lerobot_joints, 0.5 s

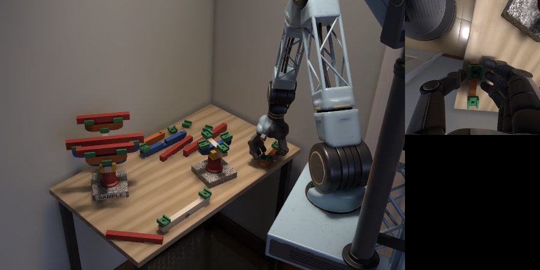R joints 51 33 0 132 15 12 -59, 380 -371 57, 8 -2 -100, 99 -11 8, 40, tips 0 -25 176, 30 32 178, 0 39 178, -30 31 178. Torso joints 469. Camera -102 1186 1226, 36 -74 -56, -89 -45 1
{"j1.pos": 50.7, "j2.pos": 32.8, "j3.pos": -0.3, "j4.pos": 131.7, "j5.pos": 15.2, "j6.pos": 12.3, "j7.pos": -59.2, "grip.pos": 26, "thumb_x.pos": 0.0, "thumb_y.pos": -25.0, "thumb_z.pos": 175.8, "index_x.pos": 30.3, "index_y.pos": 32.3, "index_z.pos": 178.3, "middle_x.pos": 0.0, "middle_y.pos": 38.5, "middle_z.pos": 178.1, "ring_x.pos": -30.3, "ring_y.pos": 31.5, "ring_z.pos": 178.0, "t1.pos": 469.4}

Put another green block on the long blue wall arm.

{"j1.pos": 45.6, "j2.pos": 31.4, "j3.pos": -3.6, "j4.pos": 125.0, "j5.pos": 13.7, "j6.pos": 20.4, "j7.pos": -54.9, "grip.pos": 26, "thumb_x.pos": 0.0, "thumb_y.pos": -25.3, "thumb_z.pos": 175.7, "index_x.pos": 30.3, "index_y.pos": 31.7, "index_z.pos": 177.5, "middle_x.pos": 0.0, "middle_y.pos": 39.0, "middle_z.pos": 178.5, "ring_x.pos": -30.3, "ring_y.pos": 31.5, "ring_z.pos": 178.1, "t1.pos": 469.3}
